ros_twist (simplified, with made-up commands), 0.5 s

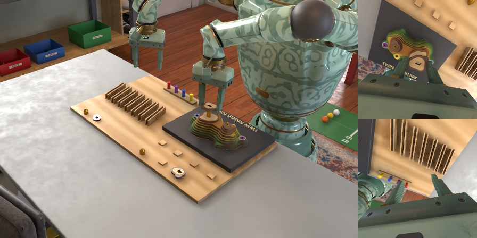R 460 -263 142, 0 0 -100, 70 -72 0, 71. L 435 30 123, 5 6 -100, 36 -93 -4, 47. Base. Camera 1154 757 755, -53 -64 -56, -78 62 3

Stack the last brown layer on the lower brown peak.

right_twist: {linear: {x: 0.000, y: 0.000, z: 0.000}, angular: {x: 0.00, y: 0.00, z: 0.00}}
right_gripper: {position: 0.071}
left_twist: {linear: {x: 0.001, y: -0.002, z: -0.027}, angular: {x: -0.01, y: -0.01, z: 0.00}}
left_gripper: {position: 0.037}
cmd_vel: {linear: {x: 0.000, y: 0.000}, angular: {z: 0.000}}
